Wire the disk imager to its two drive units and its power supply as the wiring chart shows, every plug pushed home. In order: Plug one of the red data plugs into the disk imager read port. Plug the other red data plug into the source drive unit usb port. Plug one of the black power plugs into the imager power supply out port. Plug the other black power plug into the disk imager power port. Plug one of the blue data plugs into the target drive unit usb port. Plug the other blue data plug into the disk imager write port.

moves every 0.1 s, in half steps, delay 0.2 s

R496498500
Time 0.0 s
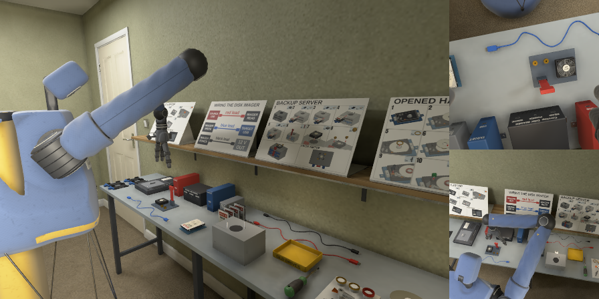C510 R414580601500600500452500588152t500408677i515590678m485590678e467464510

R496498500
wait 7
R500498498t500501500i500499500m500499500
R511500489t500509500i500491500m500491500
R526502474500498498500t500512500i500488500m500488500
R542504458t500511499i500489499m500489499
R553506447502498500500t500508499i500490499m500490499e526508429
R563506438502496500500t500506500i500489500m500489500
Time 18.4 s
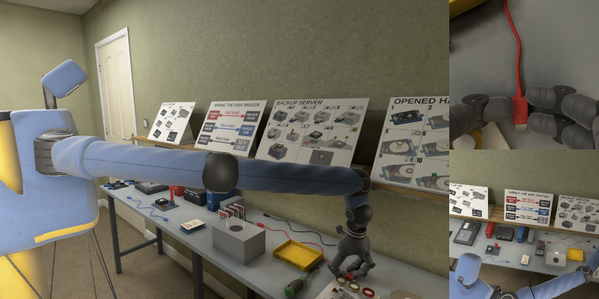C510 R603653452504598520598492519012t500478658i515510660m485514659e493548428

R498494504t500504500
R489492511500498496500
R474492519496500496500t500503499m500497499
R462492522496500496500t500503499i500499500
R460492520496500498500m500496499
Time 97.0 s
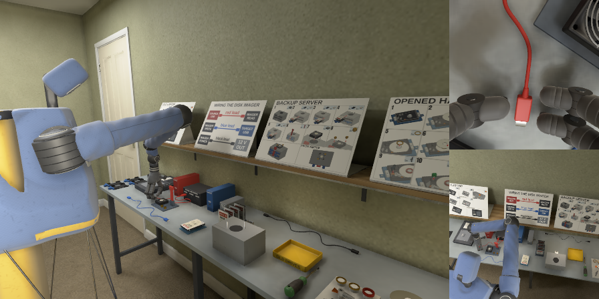C510 R384653655497600501470500405028t500474658i515525660m485525660e443517576

hold
Rt500506500i500496501m500495500
Rt500506501
hold
Rt500503501i500497502m500496501
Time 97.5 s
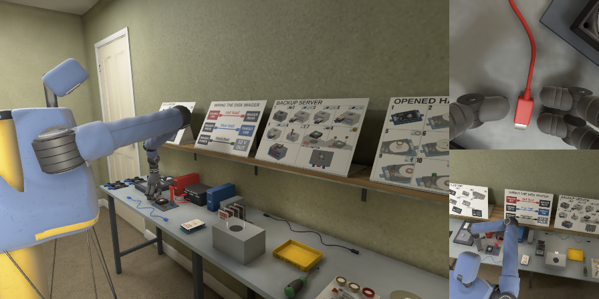C510 R383655655497600501472500404026t500475658i515524659m485524659e442518577

Ri500497502m500496501
Ri500496501m500495500
Rt500503500i500496501m500495500
Rt500500501i500496501m500498500
Rt500498500i500496501m500501500
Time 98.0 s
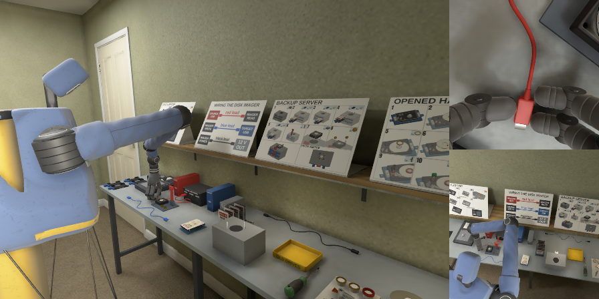C510 R383655655497600501472500404015t500481658i515519659m485517660e442518577

Rt500499500i500501501m500499500
Rt500503499i500499500m500497499
Rt500507497i500498499m500494498
Rt500508497i500496499
Ri500495498m500494497
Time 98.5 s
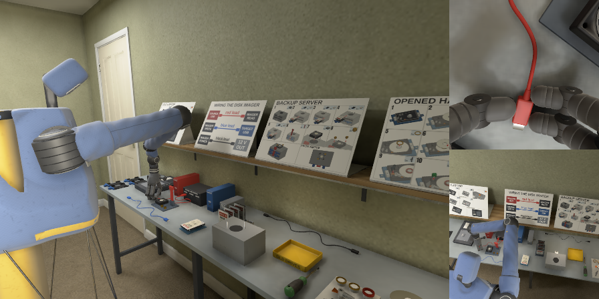C510 R383655655497600501472500404013t500480658i515516659m485515660e442518577

Ri500495499
Rm500493497
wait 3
R500494498
R500482498
R502466498500506500500m500493498
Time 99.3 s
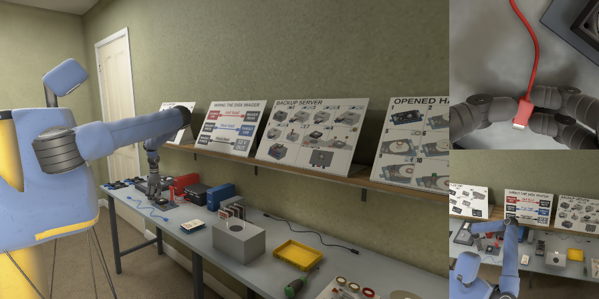C510 R383655655497600501472500404010t500482658i515514658m485515659e443518576

R504450498500512500500t500505498i500498499m500494498e505470489
R506440497500518500500
R510436497500526498500i500497499
R514450495500540498500t500506497
R518470494500550500500t500507497i500496499m500493497
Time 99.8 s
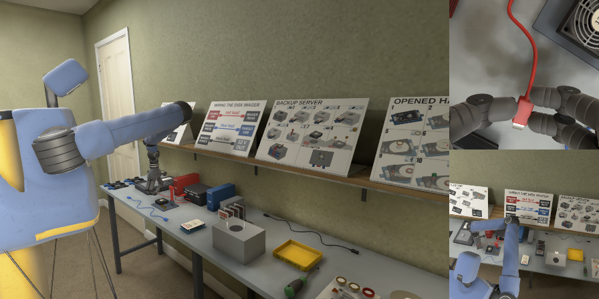C510 R385645655497600502464501407010t500482658i515514659m485515660e444512574

R520488494500556500500i500496498
R521496492500558498500t500508496i500495498m500492497
R517502492500558498500
R517502492500558498500e513520493
R517502492500558498500e517518488
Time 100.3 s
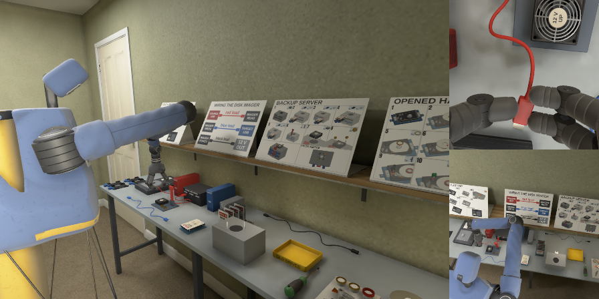C510 R390638654499600503425501434009t500483658i515514659m485515660e450513569

R517502492502558498500e515514489
R517502490502558500500e505488491
R519500492502558500500e505486491
R517500492502558500500
R519502490502558500500
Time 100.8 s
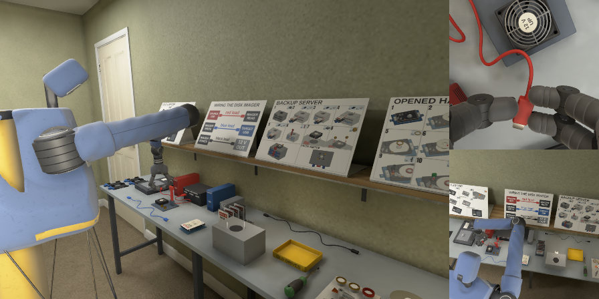C510 R395639652502600504401503485009t500483658i515513659m485515661e453515567

R522504494504558500500e509502491
R522506498504554500500e502486496
R525514508502544500500e500500500
R528526516500532500500
R524526518500520500500
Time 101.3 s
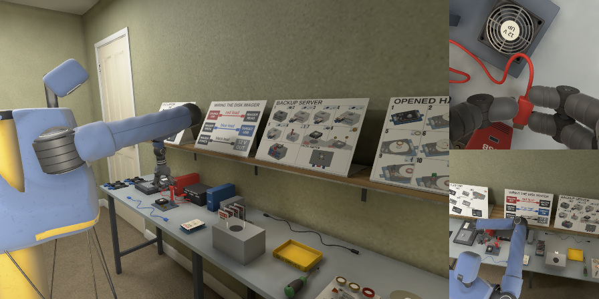C510 R401640651505600505408502539009t500483658i515513659m485515661e456515564

R520520516502510500500
R511510509t500506497i500497499m500493497
hold
hold
hold
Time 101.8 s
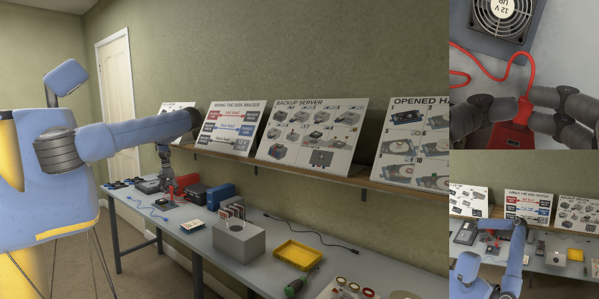C510 R407646655505600504416502555009t500483658i515513659m485515661e456520565

hold
hold
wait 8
R505496506
R509494511498502500500
R509494511
